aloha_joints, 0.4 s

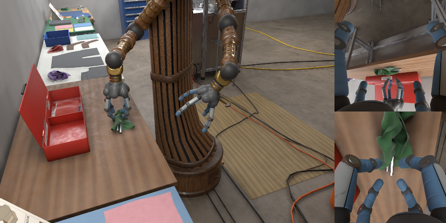R joints 7 -47 68 111 39 -88 -60, -110 -650 945, -4 -5 -100, 99 -10 -4, 56, tips 0 -38 179, 38 0 178, 0 38 179, -38 0 179. L joints -54 48 -37 35 63 -77 -139, 244 -494 943, -53 -20 -82, 79 -46 -40, 195, tips 0 109 179, 110 0 179, 0 -110 179, -110 0 179. Torso joints 600. Base. Camera 654 -1505 1599, -42 75 -51, 88 47 -3
[-0.938, 0.832, -0.640, 0.609, 1.092, -1.345, -2.421, 1.00, 0.000, 0.109, 0.179, 0.110, 0.000, 0.179, 0.000, -0.110, 0.179, -0.110, 0.000, 0.179, 0.114, -0.824, 1.185, 1.945, 0.687, -1.531, -1.052, 0.29, 0.000, -0.038, 0.179, 0.038, 0.000, 0.178, 0.000, 0.038, 0.179, -0.038, 0.000, 0.179, 0.600, 0.000, 0.000, 0.000]

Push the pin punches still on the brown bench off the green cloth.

[-0.938, 0.832, -0.640, 0.609, 1.092, -1.345, -2.421, 1.00, 0.000, 0.109, 0.179, 0.110, 0.000, 0.179, 0.000, -0.110, 0.179, -0.110, 0.000, 0.179, 0.087, -0.809, 1.206, 1.915, 0.692, -1.536, -1.040, 0.23, 0.000, -0.032, 0.179, 0.034, 0.000, 0.178, 0.000, 0.032, 0.179, -0.033, 0.000, 0.178, 0.600, 0.000, 0.000, 0.000]
